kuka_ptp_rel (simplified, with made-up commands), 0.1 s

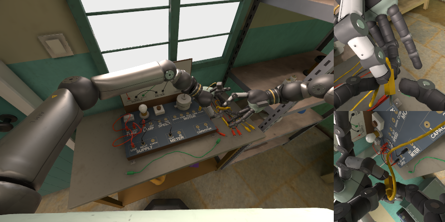R joints 95 78 -106 100 -38 53 -105, 503 -269 232, 6 89 -45, -51 -35 -78, 5, tips 0 -13 144, 23 81 144, 0 10 146, -23 78 145. L joints 81 7 -87 78 -40 23 140, 504 -258 217, -22 -82 -53, -92 35 -17, 23, tips 0 21 129, 23 -102 130, 0 -19 130, -23 -102 129. Torso joints 757. Base. Head -1 50. Camera 132 -4 659, 64 -1 -77, -2 -100 0

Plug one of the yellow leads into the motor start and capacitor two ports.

R: GRIP(0.0)
L: PTP_REL {A1 -0.16, A2 0.73, A3 0.01, A4 0.49, A5 -0.06, A6 0.11, A7 -0.27}
L: GRIP(22.7)
